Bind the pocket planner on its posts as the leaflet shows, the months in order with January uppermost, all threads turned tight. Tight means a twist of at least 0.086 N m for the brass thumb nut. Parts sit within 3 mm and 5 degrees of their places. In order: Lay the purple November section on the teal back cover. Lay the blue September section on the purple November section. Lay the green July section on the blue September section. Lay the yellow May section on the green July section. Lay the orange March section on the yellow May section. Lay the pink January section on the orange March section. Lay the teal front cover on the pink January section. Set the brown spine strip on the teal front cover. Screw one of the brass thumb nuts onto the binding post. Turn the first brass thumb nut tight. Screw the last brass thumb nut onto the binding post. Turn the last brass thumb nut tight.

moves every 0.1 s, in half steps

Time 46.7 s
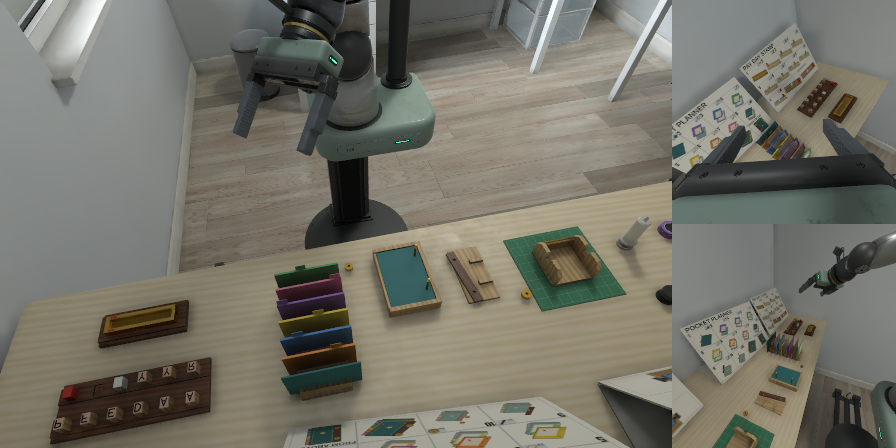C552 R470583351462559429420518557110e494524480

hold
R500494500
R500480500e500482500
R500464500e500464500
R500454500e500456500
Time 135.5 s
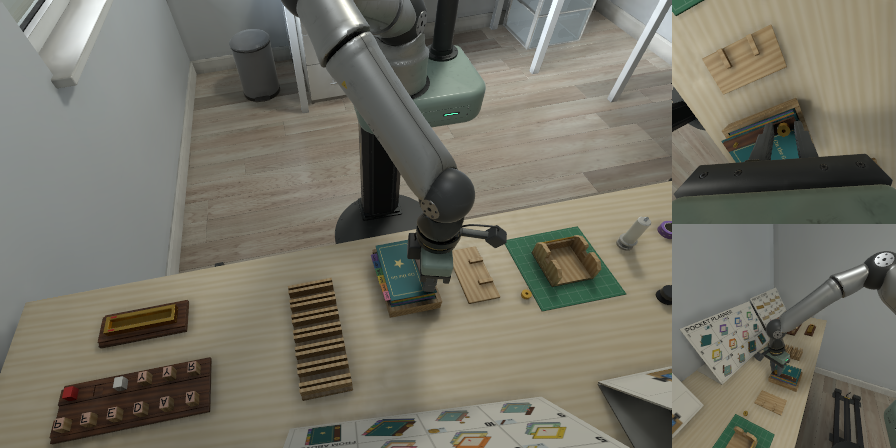C552 R530664344500600500488500401029e485557406

R500500500500386500500
R500500500500386500500
R500500500500388500500
R500500500500388500500
R498502501500386500500
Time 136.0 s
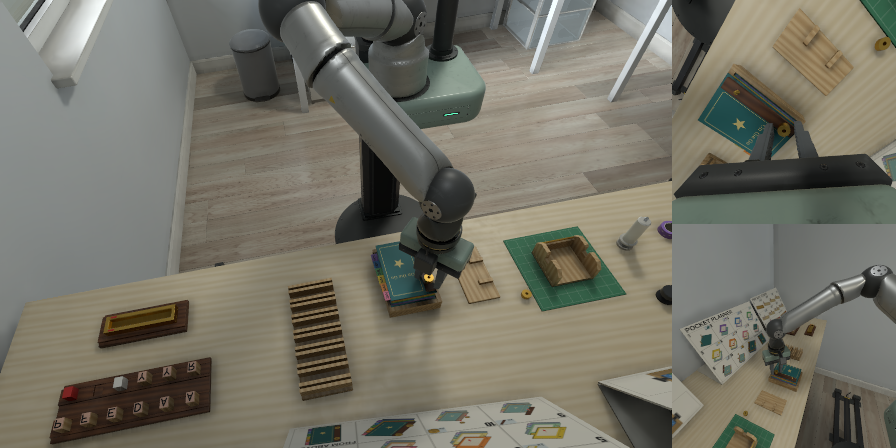C552 R530664344500600500582500442029e477565406

R501502502500386500500
R500500500500386500500
R500500500500386500500
R500500500500386500500
R500500500500386500500
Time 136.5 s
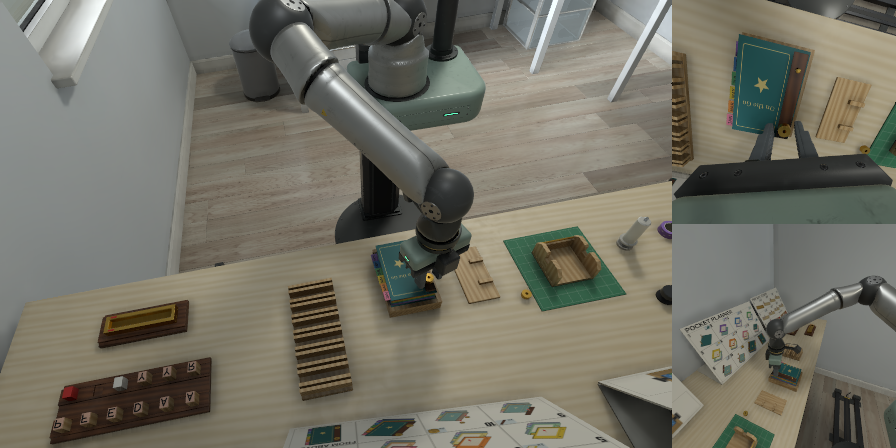C552 R530664344501600500583499555029e471573406

R500500500500386500500e499504498
R500500500500386500500
R503500501498388501500e504496498
R500502500500388500500e504494500
R500500500500386500500
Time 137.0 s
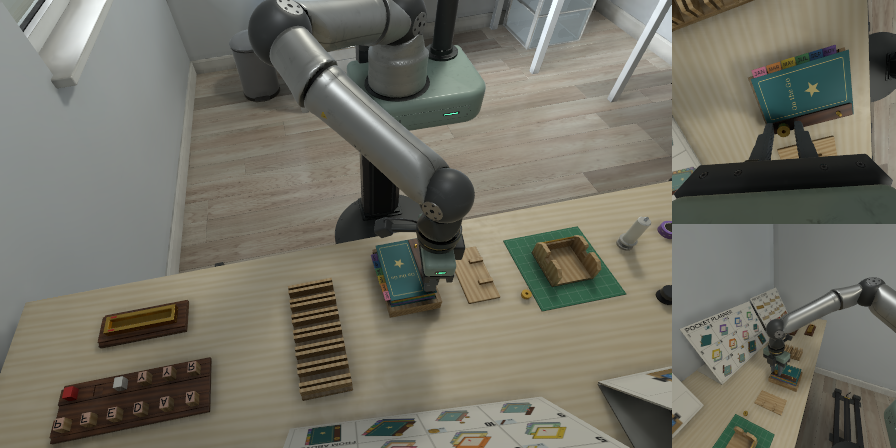C552 R530664345500600500502500600029e471574406

R498500501500386500500e500500500
R498500501500386500500e502496499
R502500499500384500500e499504498
R500500500500386500500e501494502
R500500500500386500500
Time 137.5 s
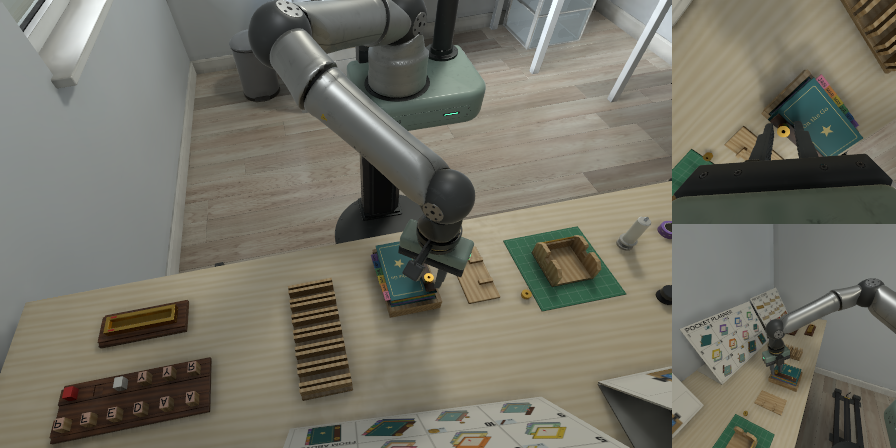C552 R530664345500600501408500538029e471574405

R500500500500386500500
R497500499500412500500
R500500500500458500500
hold
hold
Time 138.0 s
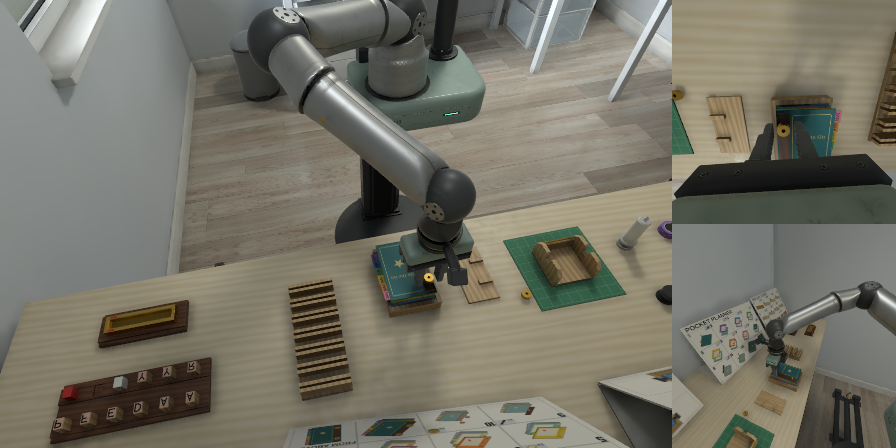C552 R530664345499600500403499477029e470577405

hold
R500500500499500498471
hold
hold
hold
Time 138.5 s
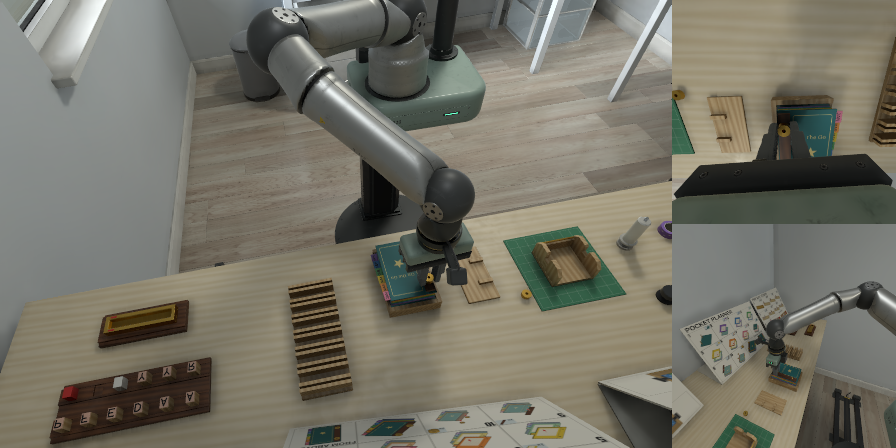C552 R530664345500600500403500477017e469577406

R500500500501526502500
R500500500501570502500
R500500500500598500500
R500500500500606500500
R499500498500608500500
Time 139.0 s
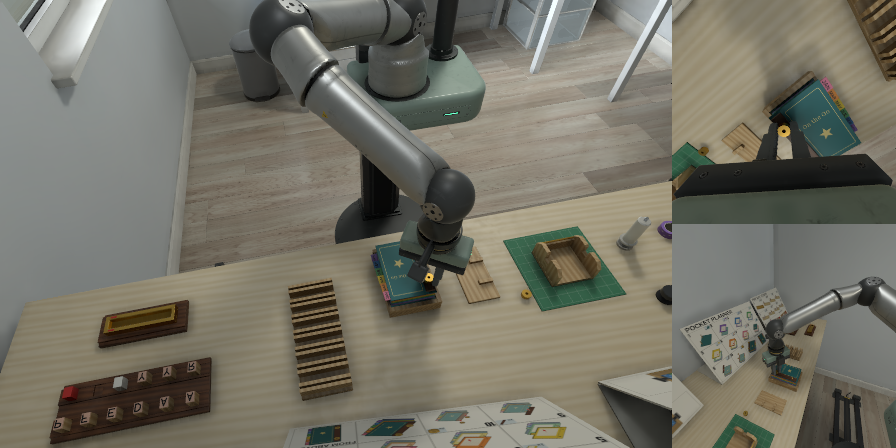C552 R530664345500600501413500550017e472573405

R497500499500608500500
R498500501500608500500e522468499
R498500501501608502500
R498500501501608502500
R498500501501608502500
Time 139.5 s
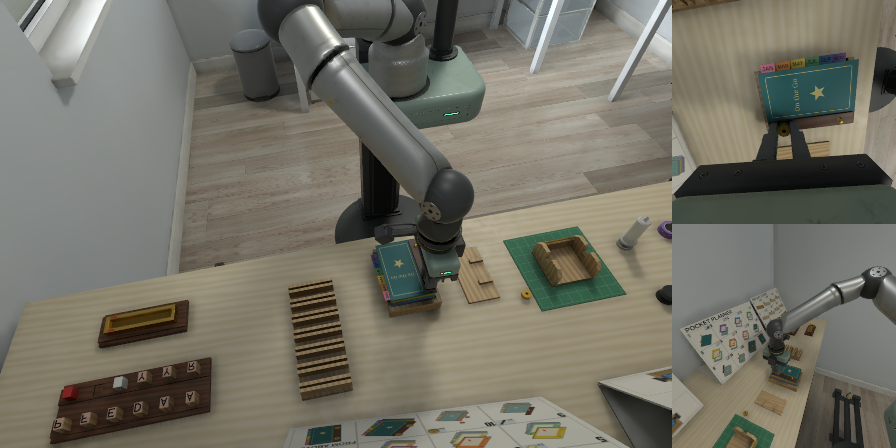C552 R530664344501600500498500600017e477565406

R498500501501610502500
R498500501501608502500
R498500501500608500500
R498500501500608500500
R498500501500608500500e515484500
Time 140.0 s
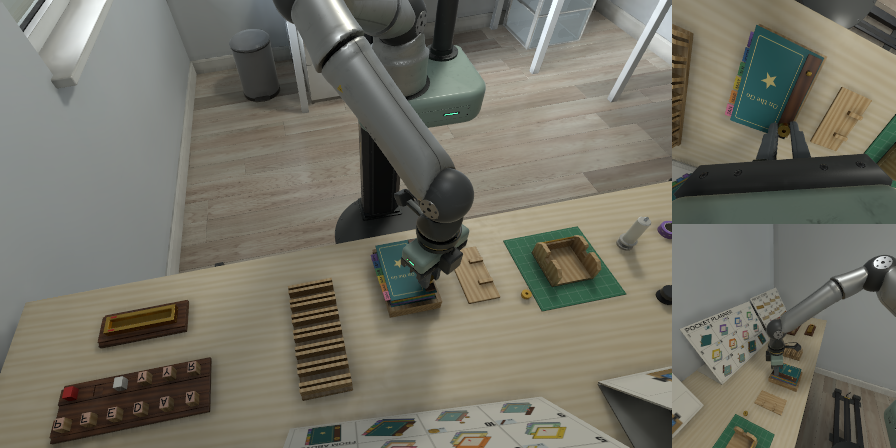C552 R530665344501600499585500553017e483558406

R498500501503608501500e502498499
R498500501502608499500e502500499
R498500501500608500500e498500501
R498500501500608500500e498502501
R500500500500608500500e502500499
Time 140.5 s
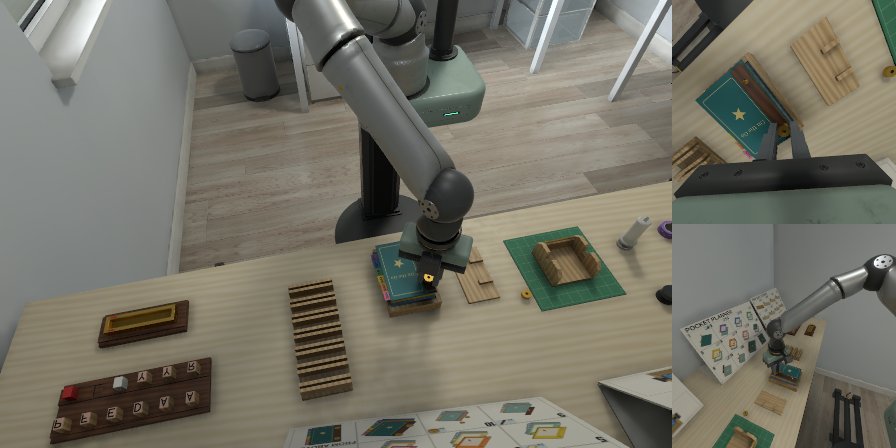C552 R530664344500600499589499454017e483557406

R500500500500610500500e500502500
R500500500500608500500e502498499
R500500500500608500500e500500500
R500500500500608500500e500500500
R500500500500608500500e500500500
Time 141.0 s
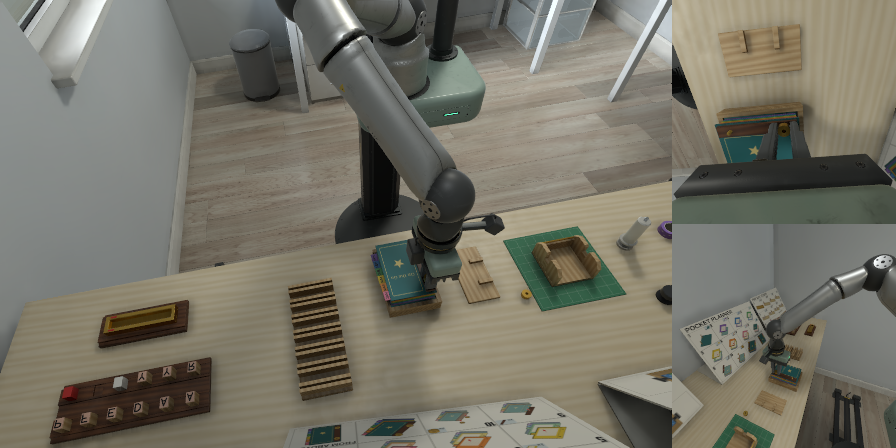C552 R530665344500600500507500400017e484557406

R500500500500608500500
R500500500500584500500
R500500500500540500500
hold
hold
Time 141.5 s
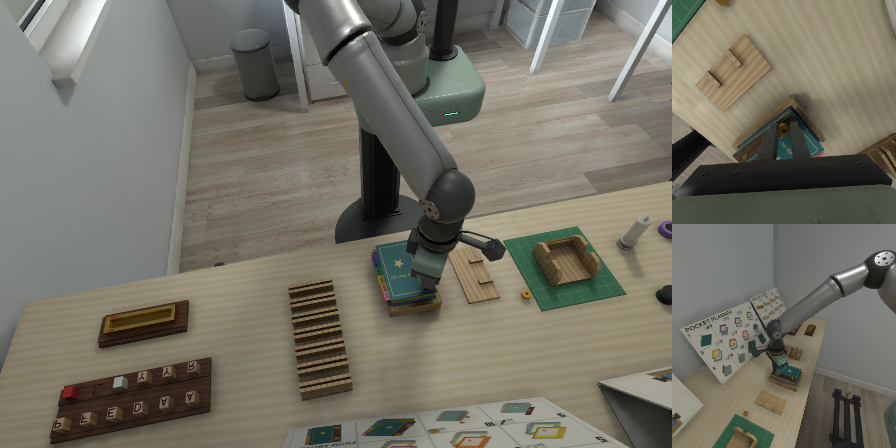C552 R530665344500600500459500409017e486555406

R500500500500500500512
hold
hold
hold
R500500500500492500500
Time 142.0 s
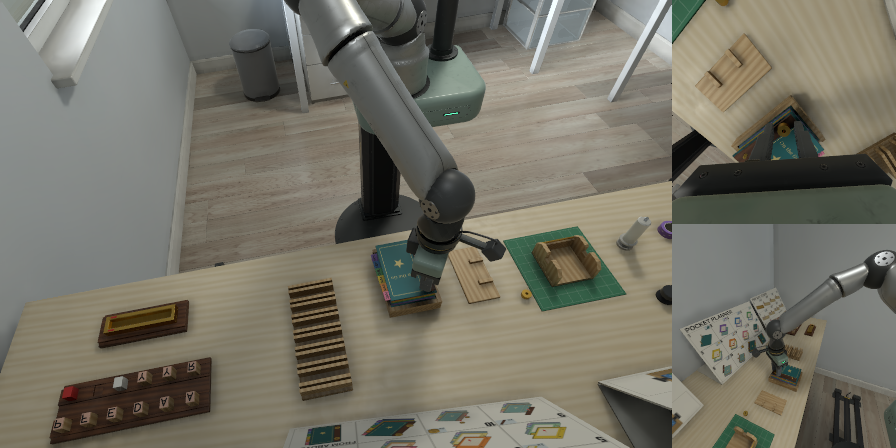C552 R530665344500600500459500409029e486555406

R500500500500454500500
R500500500500412500500
R500500500500394500500
R500500500500392500500
R500500500500392500500
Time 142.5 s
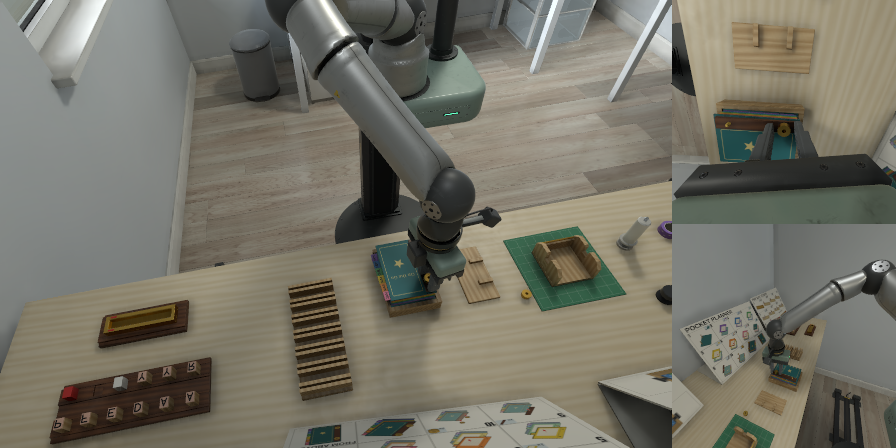C552 R530665344500600500542500409029e480561406

R500500500500392500500
R500500500500390500500
R500500500500390500500
R500500500500392500500
R500500500500392500500
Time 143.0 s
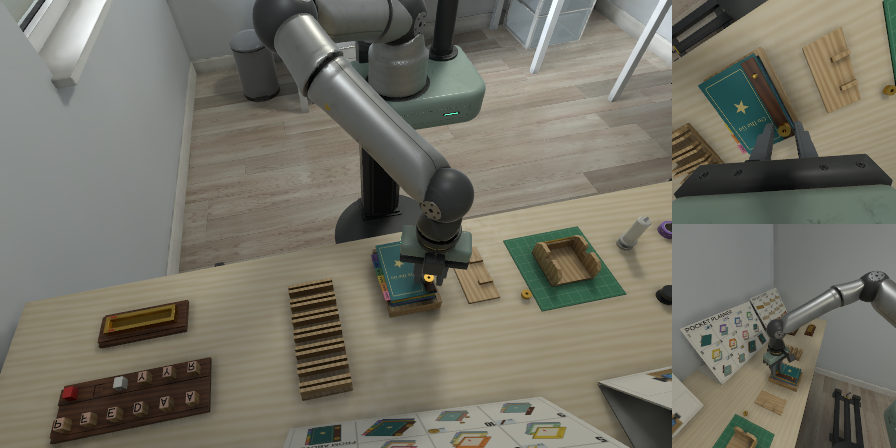C552 R530664344500600500600500490029e474569406

R500500500500390500500
R500502500500390500500
R500500500500392500500
R500500500500392500500e499504498
R500500500500390500500
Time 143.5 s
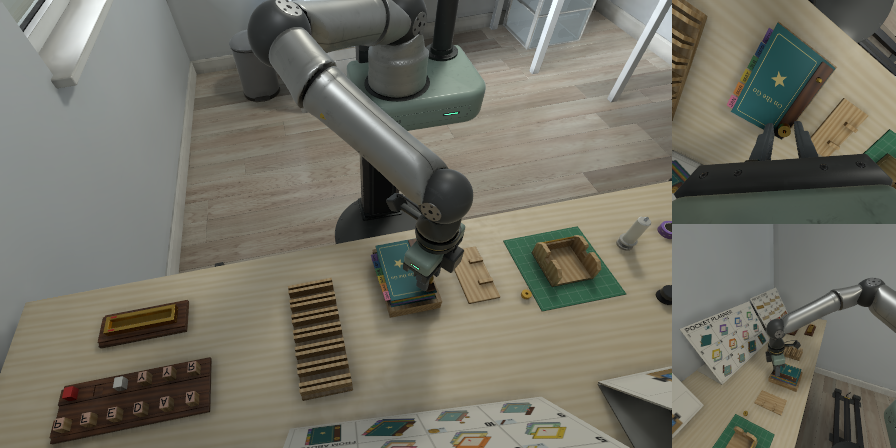C552 R530664344501600500559499581029e471574406

R500500500500390500500e500502500
R498502501500392500500e504492500
R501500502498390501500
R500500500498390501500e502498499
R500500500500392500500e504498498
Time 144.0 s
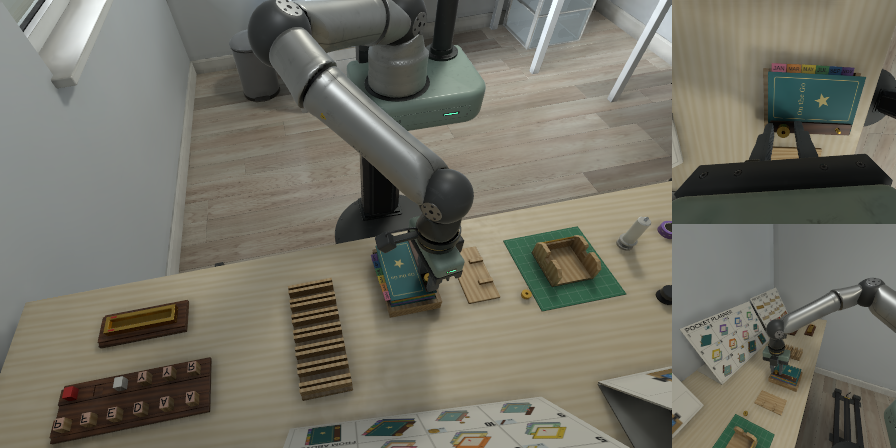C552 R529665345500600500470500595029e471574406

R502500499500392500500
R500500500500390500500e500502500
R498500501500390500500e504492500
R500498500500392500500
R500500500500392500500e502496499
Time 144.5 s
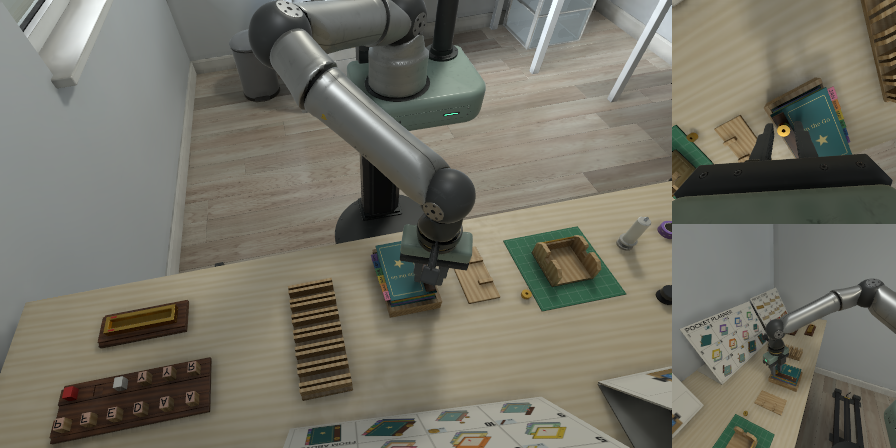C552 R530664345500600501401500512029e471575406

R500502500500398500500e504490500
R502500499500436500500
hold
hold
R500500500500500500500
hold
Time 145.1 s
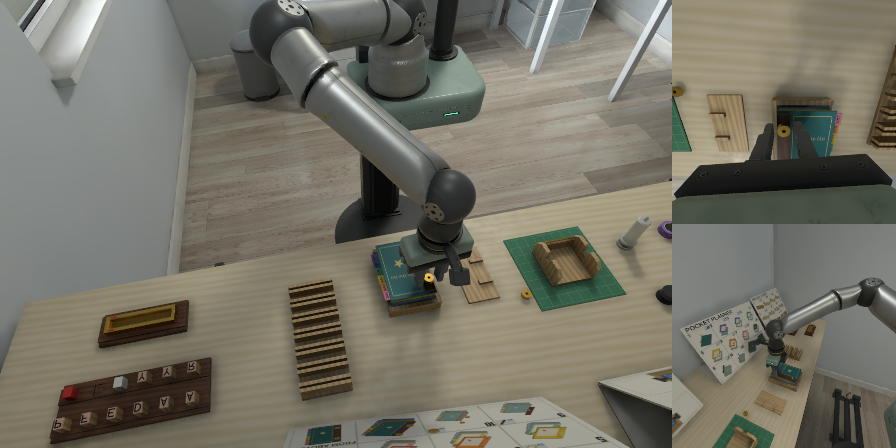C552 R530665344500600500404500474029e471574405

R498500501500500500471
hold
R500500500
hold
R500500500500508500500
